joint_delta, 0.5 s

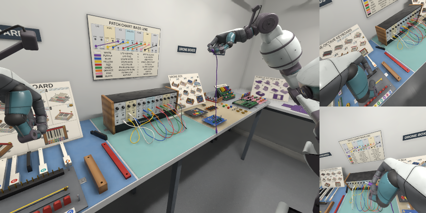R joints 137 69 -52 112 99 -79 75, 644 -259 458, 12 69 -71, 99 -17 0, 0, tips 24 45 133, 27 68 136, 9 56 78. L joints 146 81 -83 104 103 -89 17, 627 464 236, -24 -12 -96, -95 23 21, 8, tips 24 -38 133, 26 -78 135, 9 -54 93. Torso joints 281. Base. Camera 226 441 450, 70 -62 -36, -64 -76 7

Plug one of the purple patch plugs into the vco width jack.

R500500500500500500500501t501505498i501494497m500500500 L500500500500500500500499t500500500i500499500m500500500 B500500500
